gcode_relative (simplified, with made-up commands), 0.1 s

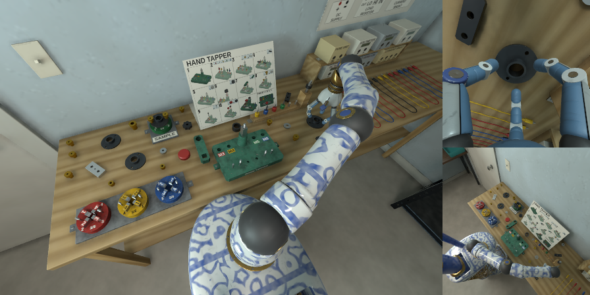R 413 -532 47, 0 0 -100, 100 0 0, 60, tips 0 -38 147, 32 19 147, -33 19 147. Base. Head -22 55. Camera 8 124 676, 53 -21 -82, -37 -93 0

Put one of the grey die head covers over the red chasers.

G91 G1 X0.3 Y-1.1 Z-6.1 A-0.5 B-0.2 C-0.8 S60.0
